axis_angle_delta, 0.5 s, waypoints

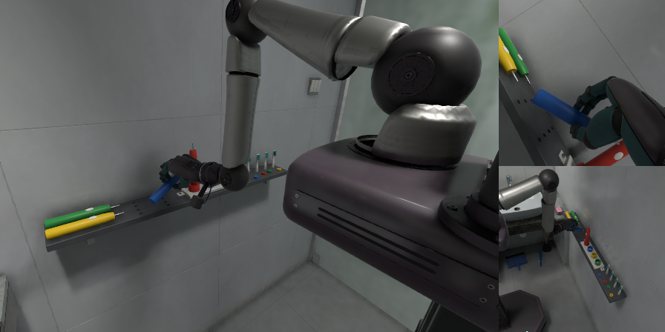R 595 107 95, 71 -1 -70, 62 47 63, 21, tips 15 29 124, 24 65 126, 6 65 125, -10 42 56, -22 42 51. Base. Camera -24 394 415, 66 -66 -37, -69 -72 6

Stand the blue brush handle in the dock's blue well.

position: -2.0 -5.0 2.1; rotation: -0.46 -0.62 0.64 31.5; gripper: 0.6; thumb: 0.2 2.4 -0.9; index: -0.2 -1.3 -0.5; middle: -0.1 -0.9 -0.5; ring: 0.0 0.0 0.0; little: 0.1 0.0 0.1
base: 0.0 0.0 0.0
